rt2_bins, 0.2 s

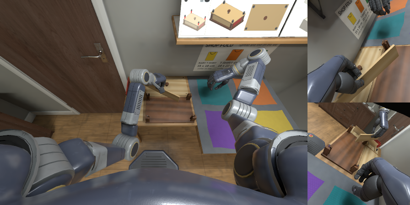R 521 -373 172, -1 1 -100, 1 100 1, 15, tips 15 32 124, 21 62 125, 3 62 125, -13 62 122, -27 64 109. L 521 -41 168, 6 -6 -100, -74 67 -9, 0, tips 15 -41 124, 19 -56 126, 3 -54 125, -12 -52 122, -28 -52 109. Base. Head 0 60. Camera 101 -2 725, 50 0 -87, 0 -100 0

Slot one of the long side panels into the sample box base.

0 128 128 128 128 128 128 215 128 128 128 128 128 128 128 128 128 128 128 128 128 128 128 130 114 126 128 128 151 255 128 128 128 128 128 128 128 128 128 128 128 128 128 128 128 128 128 128 128 128
